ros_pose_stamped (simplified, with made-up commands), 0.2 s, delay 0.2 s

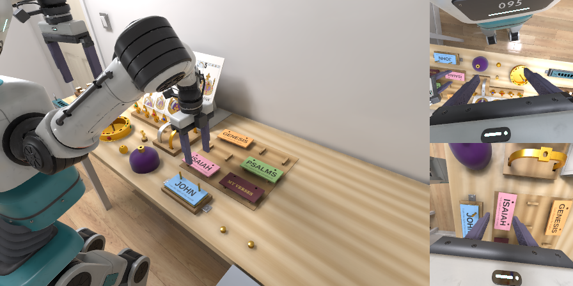R 357 -377 67, 0 -1 -100, 95 -32 0, 66. L 303 -41 297, 0 0 -100, 0 100 0, 128. Base. Camera -169 -718 580, 71 37 -60, 42 -90 -6
right_pose: {position: {x: 0.3569, y: -0.3773, z: 0.0675}, orientation: {x: 0.811, y: 0.585, z: -0.003, w: 0.002}}
right_gripper: {position: 0.0661}
left_pose: {position: {x: 0.3029, y: -0.0406, z: 0.2967}, orientation: {x: -0.001, y: 1.000, z: 0.000, w: 0.001}}
left_gripper: {position: 0.1280}
base: {forward: 0.0000, left: 0.0000, turn_left: 0.000}

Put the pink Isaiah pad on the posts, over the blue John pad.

right_pose: {position: {x: 0.3673, y: -0.3763, z: 0.0661}, orientation: {x: 0.811, y: 0.585, z: 0.000, w: 0.004}}
left_pose: {position: {x: 0.3027, y: -0.0405, z: 0.2967}, orientation: {x: -0.001, y: 1.000, z: -0.001, w: 0.000}}
base: {forward: -0.0002, left: 0.0000, turn_left: 0.000}
